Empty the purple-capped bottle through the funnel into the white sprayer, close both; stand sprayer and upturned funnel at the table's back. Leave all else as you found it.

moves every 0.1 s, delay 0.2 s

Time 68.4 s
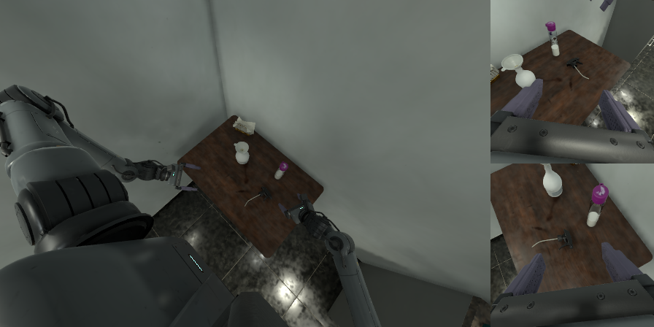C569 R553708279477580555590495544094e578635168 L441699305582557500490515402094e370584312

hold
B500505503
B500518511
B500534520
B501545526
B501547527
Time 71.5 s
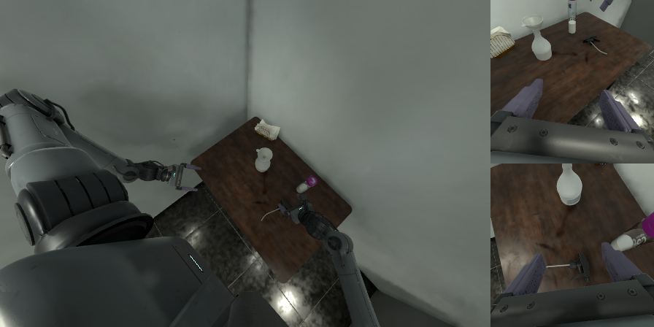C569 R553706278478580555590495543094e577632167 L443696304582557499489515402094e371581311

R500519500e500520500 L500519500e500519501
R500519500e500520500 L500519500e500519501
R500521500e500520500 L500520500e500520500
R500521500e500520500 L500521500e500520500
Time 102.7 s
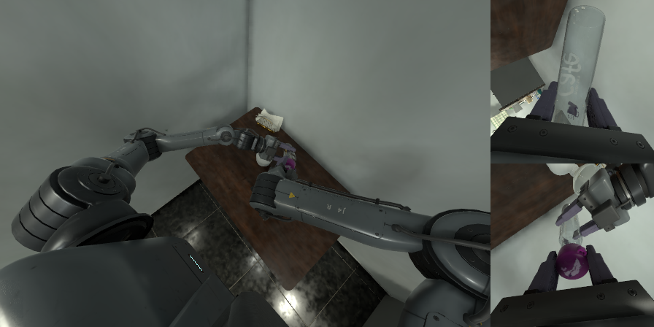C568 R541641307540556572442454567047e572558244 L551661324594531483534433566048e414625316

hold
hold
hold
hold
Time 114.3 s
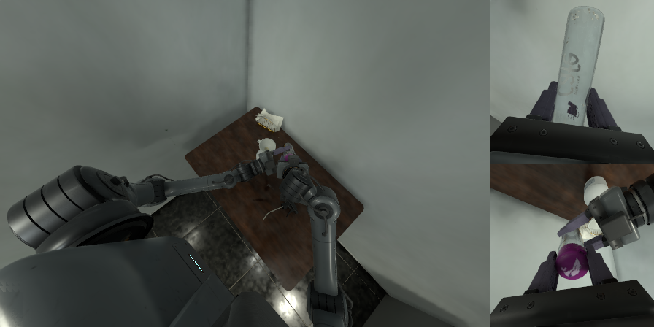C568 R544647313518574565404498528047e555640201 L551659326591483538459445573048e417646279

R501500502509535531500 L499499500499494495500
R501500501508532528500 L500499500499494495500
R501500501507528524500 L500499500499495495500
R501500501506524521500 L500498500499495495500
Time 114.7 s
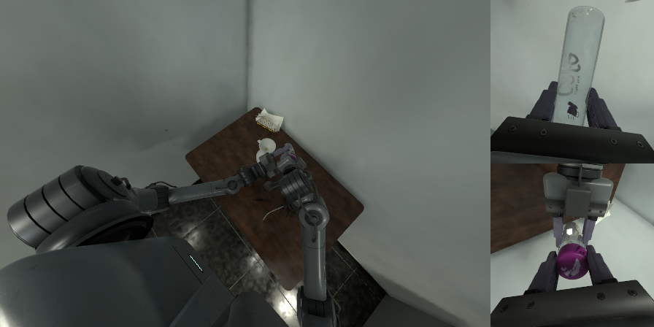C568 R544647314518573566442454567047e550643198 L551659327586478546450450570048e421648273

R501500501505521519500 L499498500499494495500
R500501500505520518500 L499499500499494495500
R500501500505519517500 L499498500499494494500
R501500501504517515500 L499498501499493493500
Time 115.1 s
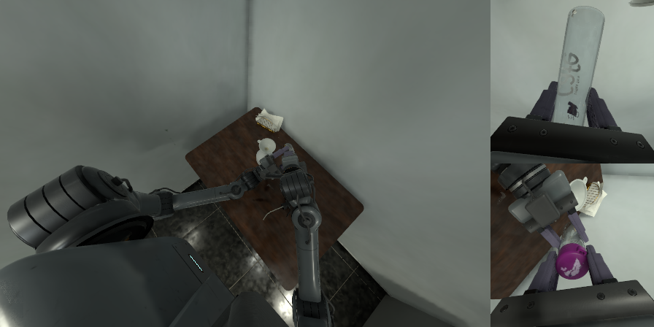C568 R544647313518573566482437575047e547644196 L551659327581474552442454568048e425649268

R501500501502512511500
hold
hold
R500500501
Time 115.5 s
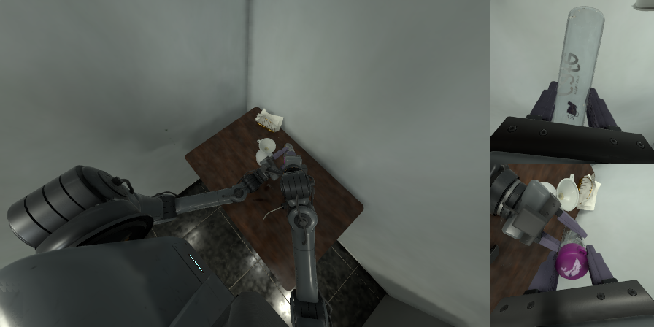C568 R545647314518573566499433575047e546645196 L550659327579472555439457566048e427650266

hold
hold
hold
hold
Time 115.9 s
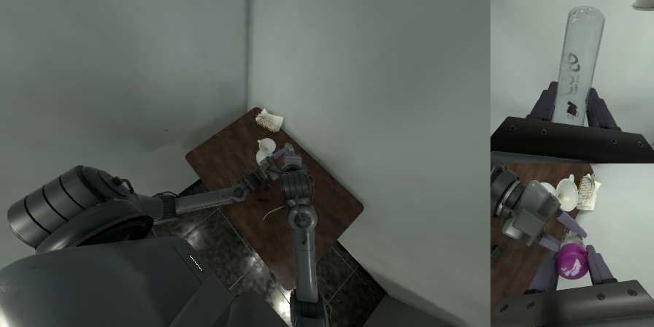C568 R545647314518573566499433575047e546645196 L550659327579472555439457566048e427650266

hold
hold
hold
hold
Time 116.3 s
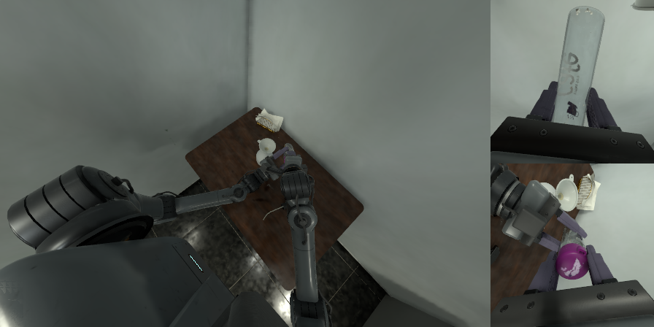C568 R545647314518573566499433575047e546645196 L551659327579472555439457566048e427650266

hold
hold
hold
hold
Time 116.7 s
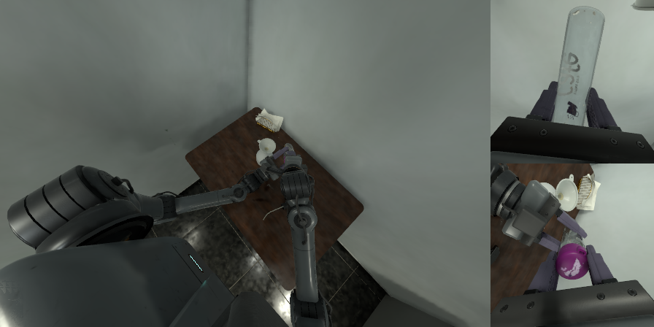C568 R545647314518573566499433575047e546645196 L551659327579472555438457566048e427650266

R500501500501503503540
R500501500501503503540
R500501501500503503540
R500501501500503503540 L499498501
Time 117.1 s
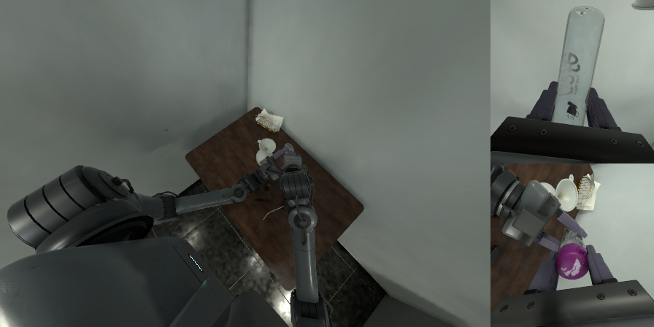C568 R545647314518573566499433574047e546645196 L551659327579471555438457566048e427650266

R500500501500503503540
R500500500500503502540
hold
hold
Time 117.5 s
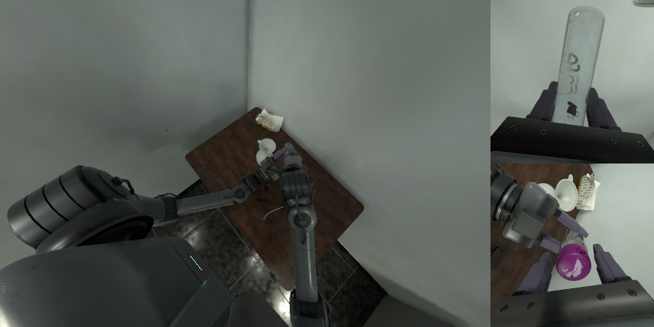C568 R545647314518574565502433574082e546645196 L550658327576469557435459564048e429650264

hold
hold
R499496496
R496486487501500500500
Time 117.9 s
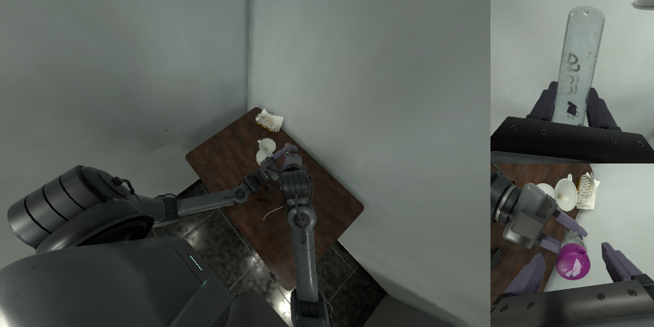C568 R545647314518574565503433574094e546645197 L550658327576470557435459564048e429650264

R492478481501498497500
R486477484501495492500
R483483495501490485500 L504503499498502500500
R482494511500483478500 L515511496493507501500
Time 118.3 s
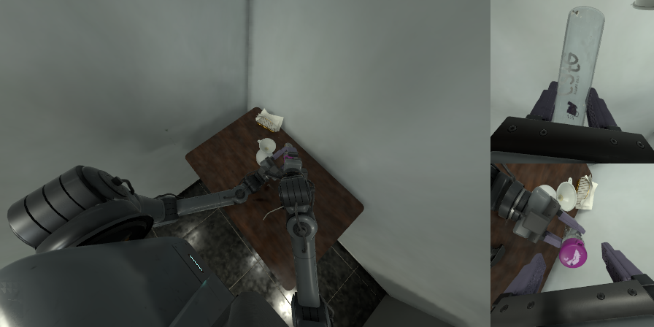C568 R541639307520571567497432573094e550644194 L550658327576470557436458564048e429650265

R485505524500478473500 L527520492487512503500
R489512531501475473500e546462527 L537529486481516505500
R494517534500474475500e537462525 L543534481478517507500
R497520535499472476500e526467521 L544536479478516509500
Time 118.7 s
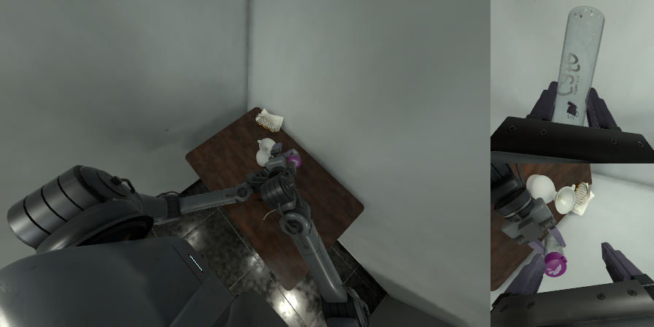C568 R534640316524562575451441564094e571630204 L561667323586482548449470580048e433650268

R497522533498470478500e518471518 L542537478479513512500
R498523531497470480500 L541538478480509514500
R499525527495470481500 L539536480483505515500
R499529522493470482500 L533533483488502514500
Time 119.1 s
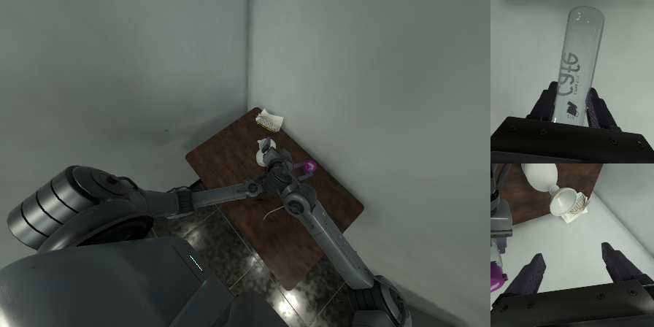C568 R533649330511558581413466536094e580617213 L580683314594510532469492595048e446649271

R498532516492470484500e502481519 L524529488492500512500
R497534509490472487500e499482520 L512523494495500507500
R497533504490476489500e495486519 L503518499
R496527501492481491500 L499516501
